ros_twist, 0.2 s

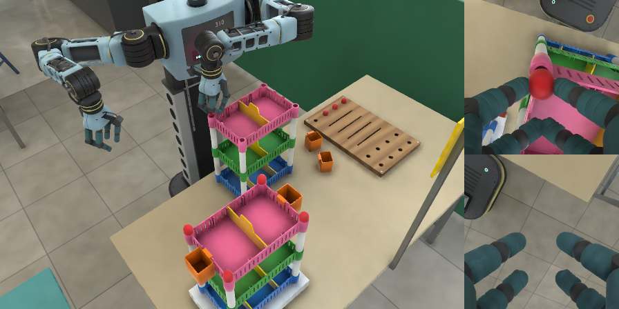R 235 -448 325, 0 1 -100, 55 -84 0, 23, tips 19 -20 131, 19 20 131, -19 20 131, -19 -20 131. L 325 -118 351, -1 0 -100, -37 93 0, 15, tips 19 16 130, 19 -16 132, -19 -4 127, -19 6 127. Base. Camera 1152 -543 1144, -59 34 -74, 54 84 -5

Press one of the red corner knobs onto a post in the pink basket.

right_twist: {linear: {x: 0.000, y: 0.000, z: 0.000}, angular: {x: 0.00, y: 0.00, z: 0.00}}
right_gripper: {position: 0.024}
right_thumb: {thumb_x: 0.000, thumb_y: 0.000, thumb_z: 0.000}
right_index: {index_x: 0.000, index_y: 0.000, index_z: 0.000}
right_middle: {middle_x: 0.000, middle_y: 0.000, middle_z: 0.000}
right_ring: {ring_x: 0.000, ring_y: 0.000, ring_z: 0.000}
left_twist: {linear: {x: 0.001, y: 0.003, z: -0.056}, angular: {x: 0.00, y: 0.00, z: 0.00}}
left_gripper: {position: 0.000}
left_thumb: {thumb_x: 0.000, thumb_y: 0.000, thumb_z: 0.000}
left_index: {index_x: 0.000, index_y: 0.000, index_z: 0.000}
left_middle: {middle_x: 0.000, middle_y: 0.000, middle_z: 0.000}
left_ring: {ring_x: 0.000, ring_y: 0.000, ring_z: 0.000}
cmd_vel: {linear: {x: 0.000, y: 0.000}, angular: {z: 0.00}}
